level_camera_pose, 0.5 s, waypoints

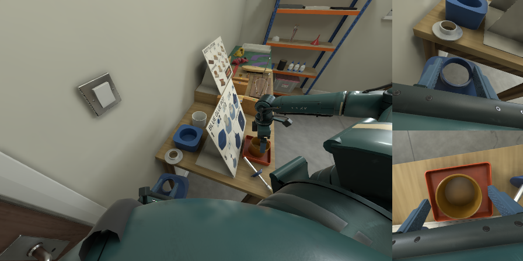R 318 492 404, 25 96 -8, -28 0 -96, 108. L -113 534 210, 22 46 86, 97 -1 -24, 57. Base. Head -27 46. Camera 1427, 0 72 69, 100 0 0
R580623351525596492472500404108 L472634303522546586597499476057 B500500500 E500500

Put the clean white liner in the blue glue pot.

R571579360531595500494502400108 L472634302522546586597499476047 E501500
